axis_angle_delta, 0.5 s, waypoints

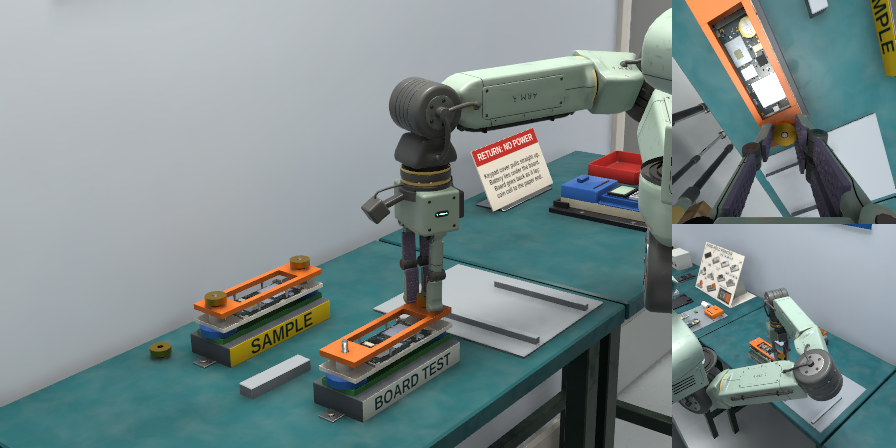R 562 56 96, 0 0 -100, 92 -38 0, 27. Base. Camera -220 976 616, 68 -66 -33, -71 -71 -4

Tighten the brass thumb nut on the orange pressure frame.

position: 0.1 -0.1 0.0; rotation: 0.00 0.00 -1.00 65.6; gripper: 1.7
base: 0.0 0.0 0.0
